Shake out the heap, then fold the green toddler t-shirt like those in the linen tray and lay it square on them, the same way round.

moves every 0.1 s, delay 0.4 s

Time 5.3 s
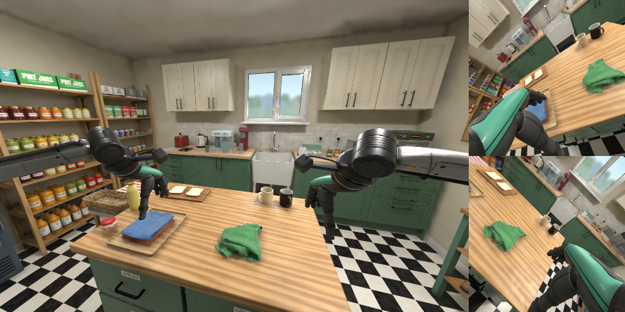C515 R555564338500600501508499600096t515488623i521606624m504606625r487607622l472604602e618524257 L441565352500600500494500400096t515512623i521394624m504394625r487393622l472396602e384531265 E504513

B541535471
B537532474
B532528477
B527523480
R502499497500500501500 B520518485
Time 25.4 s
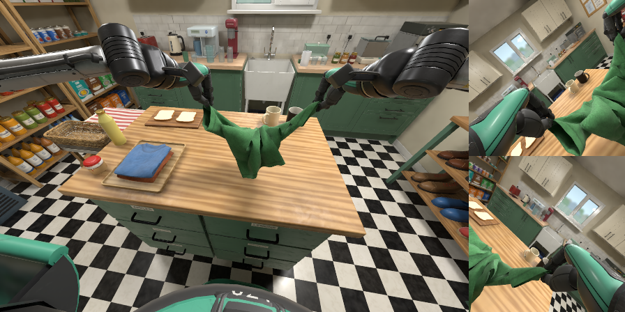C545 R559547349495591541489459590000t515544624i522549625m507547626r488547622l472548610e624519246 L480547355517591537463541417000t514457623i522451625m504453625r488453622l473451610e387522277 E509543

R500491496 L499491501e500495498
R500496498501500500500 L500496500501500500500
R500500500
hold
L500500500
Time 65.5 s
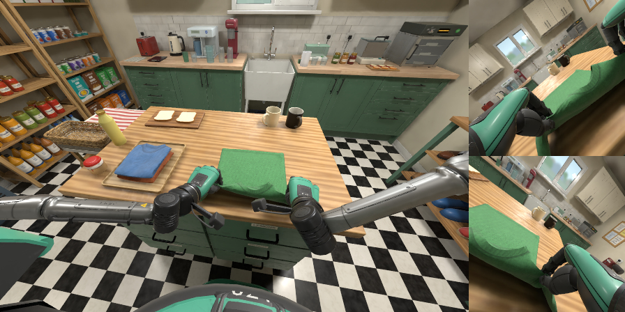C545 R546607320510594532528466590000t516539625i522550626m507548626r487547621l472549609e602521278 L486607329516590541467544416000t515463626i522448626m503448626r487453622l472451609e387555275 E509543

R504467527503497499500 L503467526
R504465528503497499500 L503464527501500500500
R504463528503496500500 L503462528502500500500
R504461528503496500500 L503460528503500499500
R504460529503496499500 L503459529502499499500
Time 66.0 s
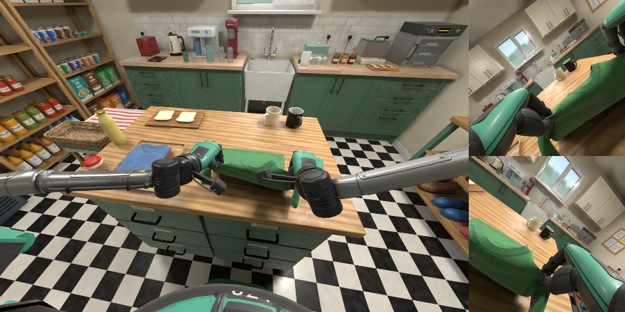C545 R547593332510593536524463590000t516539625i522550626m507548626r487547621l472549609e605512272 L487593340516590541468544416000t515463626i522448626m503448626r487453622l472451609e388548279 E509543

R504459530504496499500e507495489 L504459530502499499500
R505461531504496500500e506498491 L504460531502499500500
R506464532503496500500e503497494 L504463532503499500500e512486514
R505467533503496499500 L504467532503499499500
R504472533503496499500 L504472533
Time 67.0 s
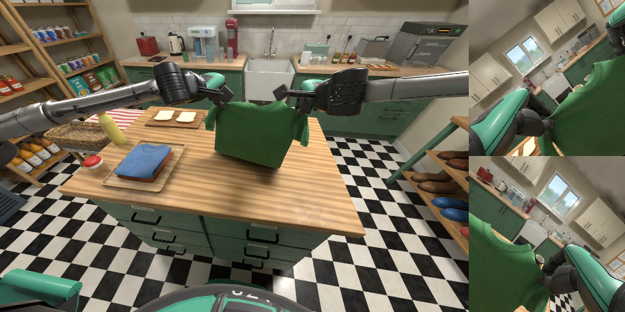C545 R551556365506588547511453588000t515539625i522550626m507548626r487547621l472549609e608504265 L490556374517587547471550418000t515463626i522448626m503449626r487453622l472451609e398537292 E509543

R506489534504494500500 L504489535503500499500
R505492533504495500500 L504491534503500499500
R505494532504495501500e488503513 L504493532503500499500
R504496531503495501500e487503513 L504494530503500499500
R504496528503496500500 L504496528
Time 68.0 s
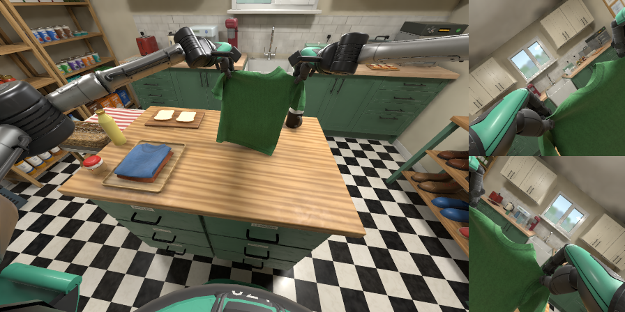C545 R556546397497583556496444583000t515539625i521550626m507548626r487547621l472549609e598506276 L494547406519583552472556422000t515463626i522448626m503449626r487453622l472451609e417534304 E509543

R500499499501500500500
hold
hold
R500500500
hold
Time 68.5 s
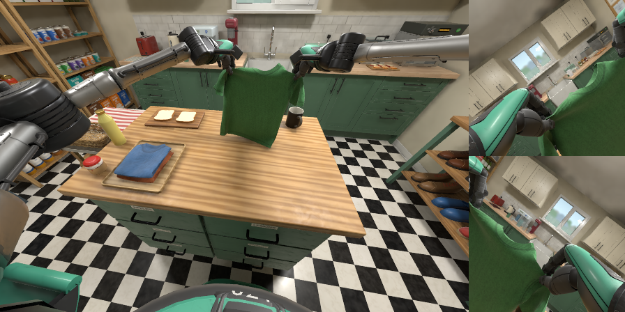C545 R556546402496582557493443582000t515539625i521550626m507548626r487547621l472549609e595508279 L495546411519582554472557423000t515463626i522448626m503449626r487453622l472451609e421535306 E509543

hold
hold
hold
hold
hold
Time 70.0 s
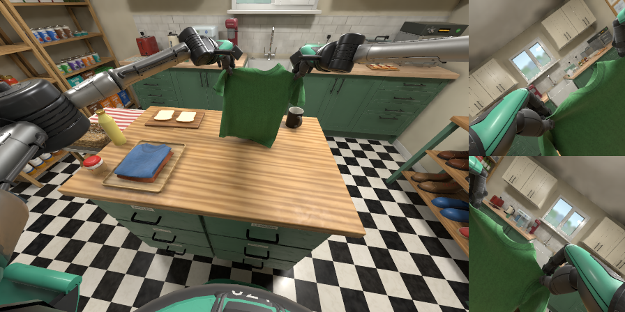C545 R556546402496582557493443582000t515539625i521550626m507548626r487547621l472549609e595508279 L495546411519582554472557423000t515463626i522448626m503449626r487453622l472451609e420535306 E509543

hold
hold
hold
hold
R499507496498501500500 L500508498499500500500e498500499
R498514491496502500500e506507499 L499517495e496503499
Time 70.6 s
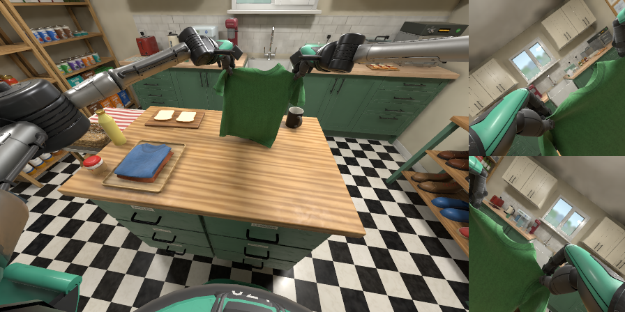C545 R556546402496582557493443582000t515539625i521550626m507548626r487547621l472549609e595508279 L495546411519582554472557423000t515463626i522448626m503449626r487453622l472451609e420535306 E509543

R498519488494502500500e507507498 L499523493498499500500
R499520486494502500500 L499524491498500501500
R498521485495502499500 L499524489498500501500
R497522483496503500500 L498524488498500501500
R497523481496503500500 L498526485
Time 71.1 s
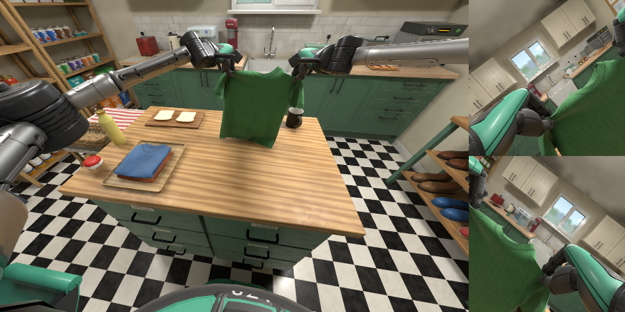C545 R556550400497584554495446584000t515539625i521550626m507548626r487547621l472549609e597510278 L494551410519583553472556422000t515463626i522448626m503449626r487453622l472451609e419536305 E509543

R497524479496503500500 L498526482498501500500
R497526478496504500500 L497527480
R496527476496504500500 L497527477498501501500
R496528475496504500500 L496528475498500501500e486509491
R496527474496504500500 L496527473498500501500
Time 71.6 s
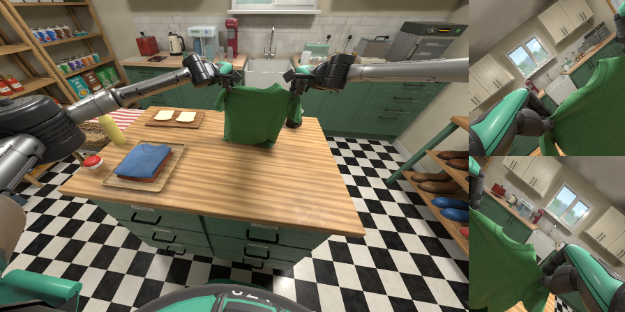C545 R555563391499588547499453588000t515539625i522550626m507548626r487547621l472549609e601513276 L494565403518585550472553420000t515463626i522448626m503449626r487453622l472451609e414542303 E509543

R496528473496504500500 L497527471498501501500
R496529472495504500500 L496527470498501501500
R496529471495504500500 L495527469498500501500
R496528470495504500500e503506499 L496527469497500501500
R495528470496504500500e503505499 L496527469
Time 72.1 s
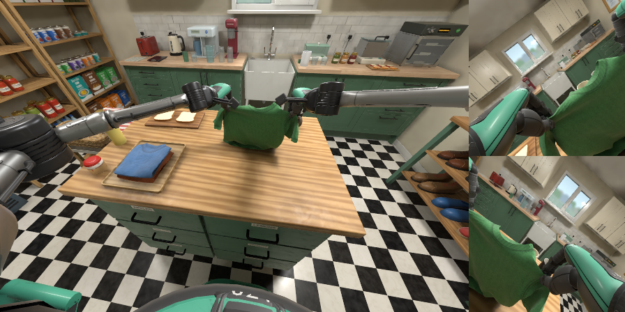C545 R553576379502591542505458591000t515539625i522550626m507548626r487547621l472549609e605517275 L492578391517586548471551419000t515463626i522448626m503449626r487453622l472451609e407548297 E509543

R495526470496504501500 L496527470498501500500
R495527470496504501500 L496527470
R496526470497504500500 L496526470498501501500
R496525470497504500500 L496524470e490506489
R496524470497504501500 L496523470e491505489
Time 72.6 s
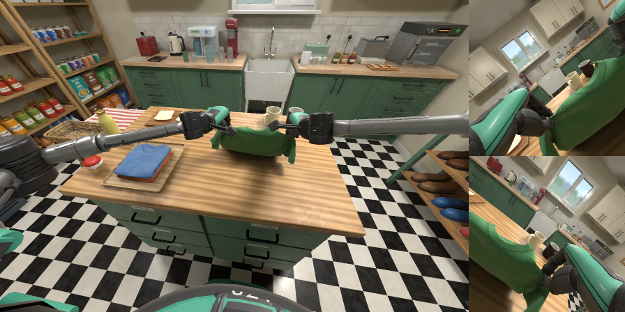C545 R551591364505594535512465593000t515539625i522550626m507548626r487547621l472549609e607521274 L490592375516588545470548417000t515463626i522448626m503449626r487453622l472451609e400554291 E509543

R495523470497504501500 L496523470499501500500e492506489
R495521470497504500500 L496521470
R496521471497504500500 L496521471
R496519473498504500500 L496518473499500501500
R496518474498504500500 L497517474
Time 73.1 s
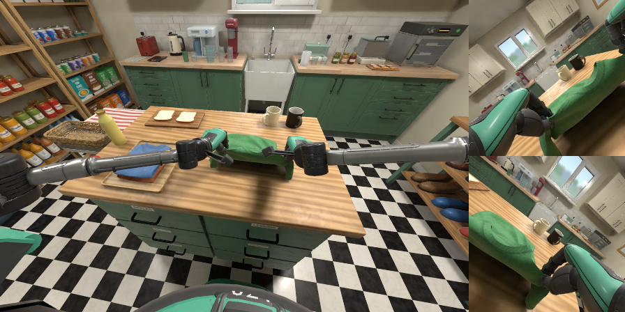C545 R549604349506595529519470593000t515539624i522550626m507548626r487547621l472549609e608526274 L489605360516589543468546417000t515463626i522448626m503449626r487453622l472451609e395557284 E509543

R496517475498503500500 L497516475
R497516476499502500500e498507503 L497515476499500500500
R497514477499502500500 L497514477
R496512479500502500500 L497512479
R497511481500502500500 L497510482
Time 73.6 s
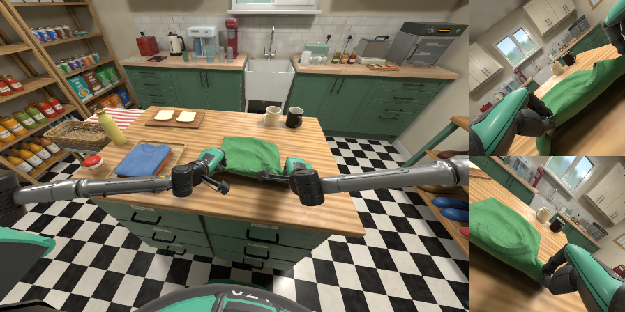C545 R547614335507596525526474593000t515539624i522550626m507548626r487547621l472549609e607532275 L487615345516590541468544416000t515463626i522448626m503449626r487453622l472451609e392561279 E509543

R499507488 L498506489
L499503495
hold
R500500500
hold
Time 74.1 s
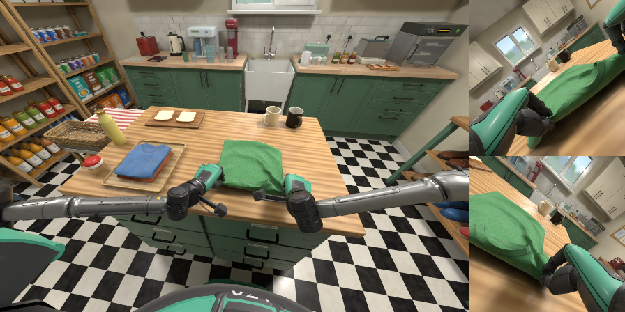C545 R546621324508597525529474592000t515539624i522550626m507548626r487547621l472549609e606536277 L485621335516590541468544416000t515463626i522448626m503449626r487453622l472451609e391563275 E509543

hold
hold
hold
hold
hold
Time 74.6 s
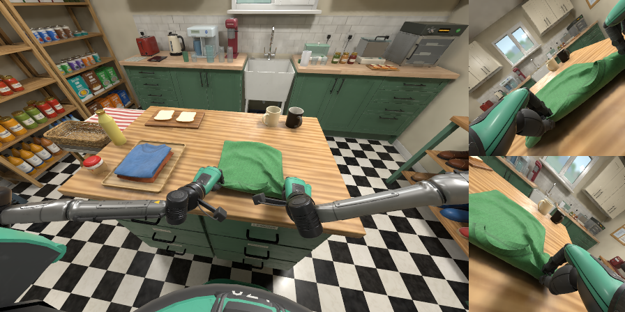C545 R546621324508597525529474592000t515539624i522550626m507548626r487547621l472549609e606536277 L485621334516590541468544416000t515463626i522448626m503449626r487453622l472451609e390563275 E509543

hold
R500493503 L500494503
R501487507 L501487506e499492504
R502481511501499500500 L501482509
R502478513 L501480510500501500500
R502476514501498500500 L502478511
R502474515501498500500 L502475513
R502471517501498500500 L502473515
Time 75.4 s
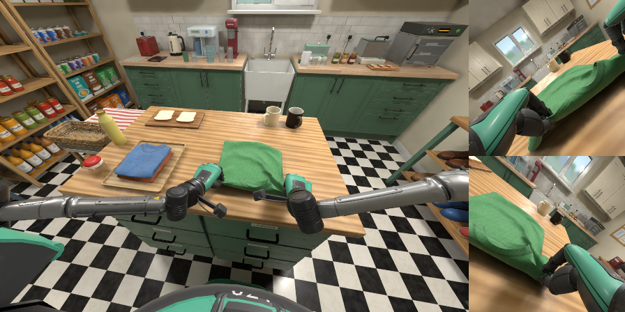C545 R546617326508596525528474592000t515539624i522550626m507548626r487547621l472549609e607533276 L486617337516590541468544416000t515463626i522448626m503449626r487453622l472451609e390561276 E509543

R502469518501498500500 L501471516
R503466520502498500500 L502468517
R504465521502498499500 L502466518
R504463523502498499500 L503464520e503484511
R504461524501498500500 L503463522
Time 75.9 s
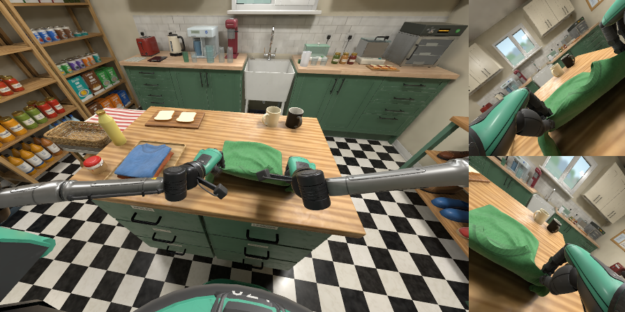C545 R547603334507596527525472593000t515539624i522550626m507548626r487547621l472549609e610526272 L486605344516590541467544416000t515463626i522448626m503449626r487453622l472451609e390556278 E509543

R503459525502497500500 L503461523501500500500
R504458526503497499500e499482494 L503459524
R504455526504497499500e500482493 L503456524502500499500
R504452525504496500500e499484493 L503453525503499499500
R504450525504496500500e499485493 L504451525503499499500
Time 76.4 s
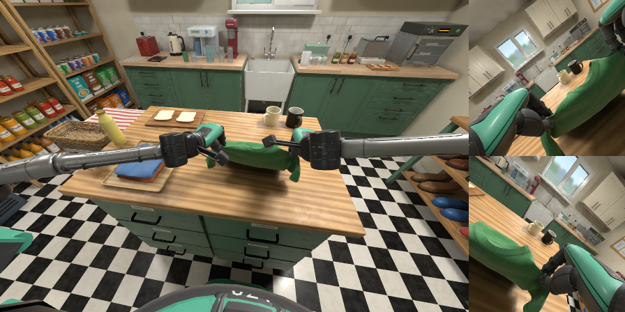C545 R549584346506595530521469593000t515539624i522550626m507548626r487547621l472549609e611518268 L488586354516590541467544416000t515463626i522448626m503449626r487453622l472451609e392549283 E509543

R505450526504496499500e497485495 L504450526503499499500
R504451527504496499500 L504452526503499499500
R504455528504496499500 L504455528504499499500
R504460529504496500500 L504461529504499499500
R505467530504496500500 L504467530503499499500
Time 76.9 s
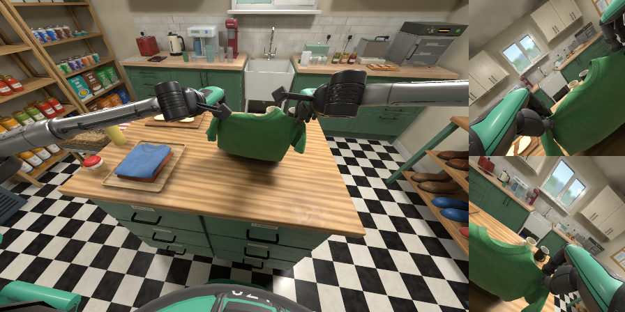C545 R551559359505593536515463592000t515539624i522550626m507548626r487547621l472549609e610509265 L489563367517588544469548418000t515463626i522448626m503449626r487453622l472451609e396542290 E509543

R505474531505496500500 L505475531503499499500
R506481532505496499500 L505481533503499499500e517492512
R506486534505496500500 L505486534503499499500
R506488535505495500500 L505488535503500499500
R506491536504495500500 L505491536503500499500
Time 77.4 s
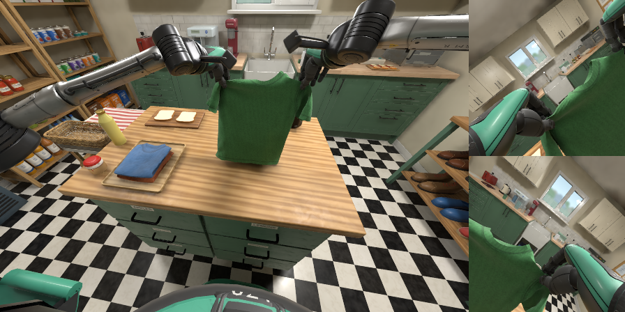C545 R553540374503590542508457590000t515539624i522550626m507548626r487547621l472549609e606505267 L492544382518585549471552420000t515463626i522448626m503449626r487453622l472451609e405537297 E509543

R506493536504495500500 L505492536503500499500
R506494535504496500500e484504515 L505494535503500499500
R505495533504496500500 L505495533
R505497531504496500500 L504496530502500499500
R505499528504497500500 L504497528502500499500
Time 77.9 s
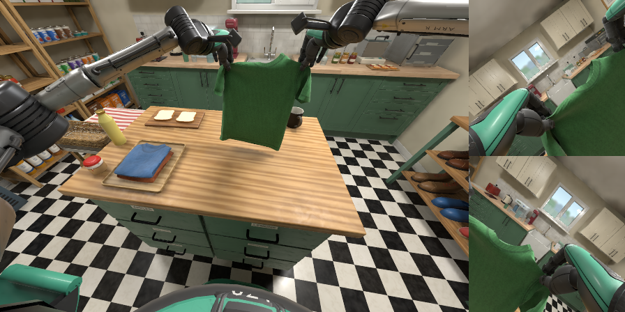C545 R555534392500587548501452587000t515539624i522550626m507548626r487547621l472549609e600507275 L494538401519583552472555422000t515463626i522448626m503449626r487453622l472451609e415534303 E509543

R504500525503497500500 L504499525503499499500
R503500521503498500500 L504500521
R502500513502499500500 L501500513
hold
hold
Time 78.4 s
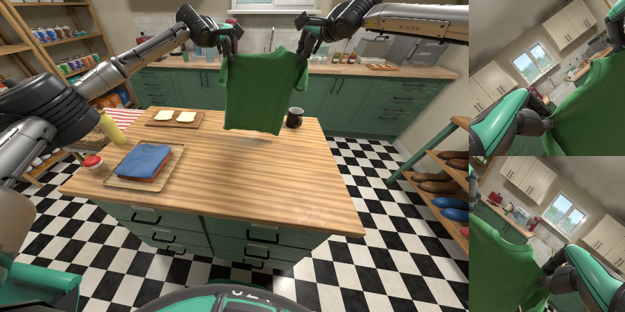C545 R557532408496585553495447585000t515539624i522550626m507548626r487547621l472549609e591511282 L496536416520582554472558423000t515463626i522448626m503449626r487453622l472451609e427533308 E509543

hold
L500500499
R501500500
hold
L501500500
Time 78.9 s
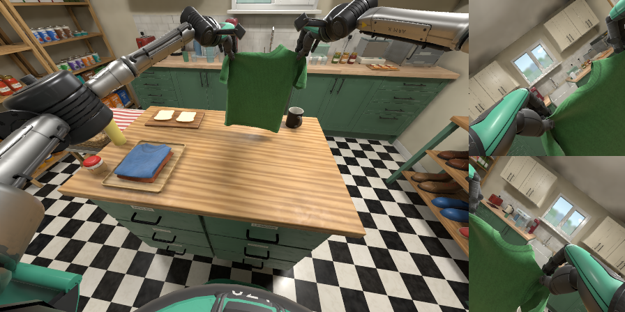C545 R558532411496584554494445584000t515539624i522550626m507548626r487547621l472549609e588513285 L496536419520581555473559424000t515463626i522448626m503449626r487453622l472451609e431533309 E509543

hold
hold
hold
hold
hold
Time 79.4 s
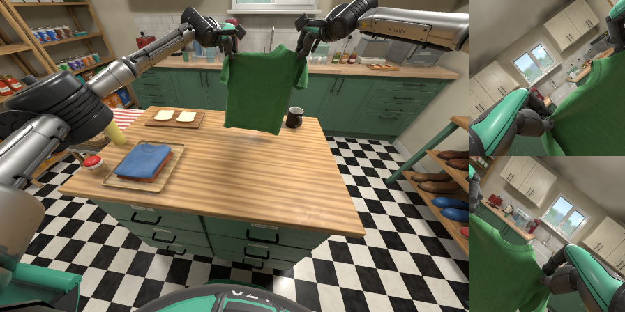C545 R558532411496584554494445584000t515539624i522550626m507548626r487547621l472549609e588513284 L497536419520581555473559424000t515463626i522448626m503449626r487453622l472451609e431533309 E509543

hold
hold
hold
hold
hold
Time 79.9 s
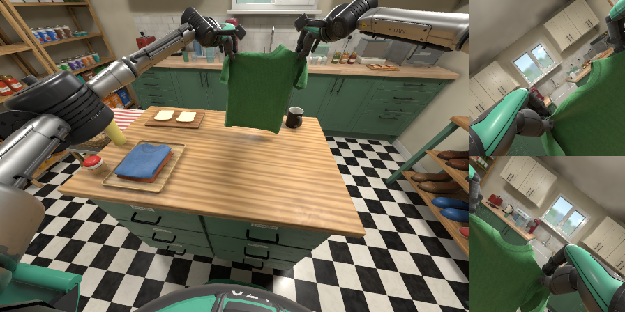C545 R558532411496584554494445584000t515539624i522550626m507548626r487547621l472549609e588513284 L497536419520581555473559424000t515463626i522448626m503449626r487453622l472451609e431533309 E509543

hold
hold
hold
hold
hold
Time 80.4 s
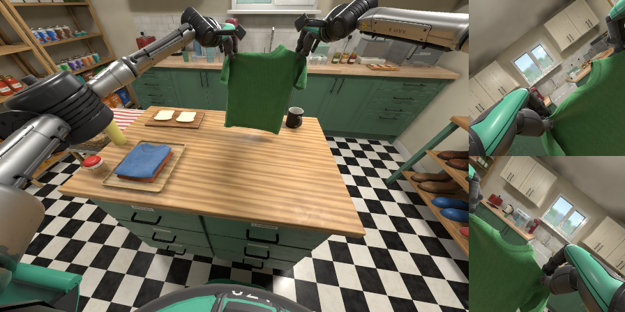C545 R558532411496584554494445584000t515539624i522550626m507548626r487547621l472549609e588513284 L497536419520581555473559424000t515463626i522448626m503449626r487453622l472451609e431533309 E509543

hold
hold
hold
hold
hold
R498507496499500500500 L499514496e492504498
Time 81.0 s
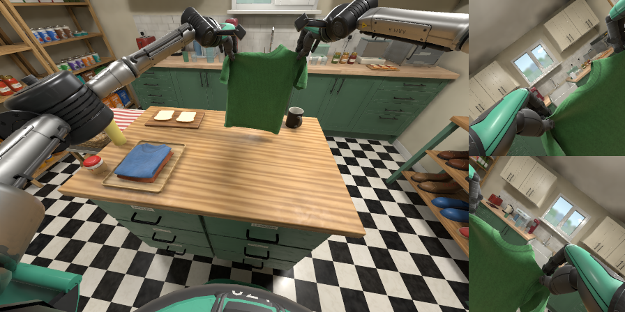C545 R558532411496584554494445584000t515539624i522550626m507548626r487547621l472549609e588513284 L497536419520581555473559424000t515463626i522448626m503449626r487453622l472451609e431533309 E509543

R497516492 L498528492499500500500
R496521486498501500500 L496534486498500501500
R496521480497502500500 L496529481
R495521470497502500500 L495524472498500501500
R494522463497503500500 L495522466
R494523460496504500500 L495521463498500500500
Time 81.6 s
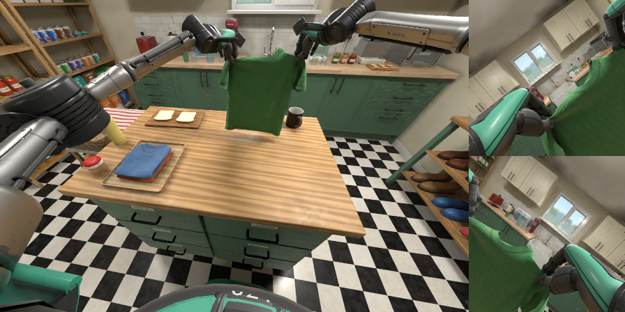C545 R557537409496584554494446584000t515539624i522550626m507548626r487547621l472549609e591513283 L496544417520581555473558423000t515463626i522448626m503449626r487453622l472451609e426536308 E509543

R494524461495504500500 L495523464498500501500e475509487
R495526462494504500500 L495524466497501501500
R495528464494504500500 L495525467497501501500
R495529465495504500500e511502490 L495527468497500501500
R495529466495504500500 L495527469497500501500
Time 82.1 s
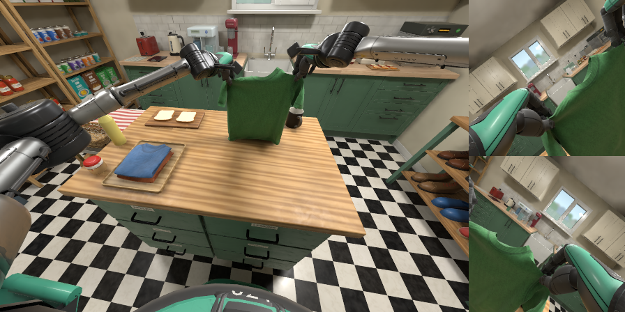C545 R555548393499587549499451587000t515539624i522550626m507548626r487547621l472549609e602513276 L494556402519583553473556422000t515463626i522448626m503449626r487453622l472451609e413544302 E509543

R495529467495504500500 L496527471497501501500
R495531468495503500500 L496526472
R496531471495503500500 L496526474498501501500
R496530473495503500500 L497526476498501501500e489505490
R497528475496503500500 L497526478498501501500
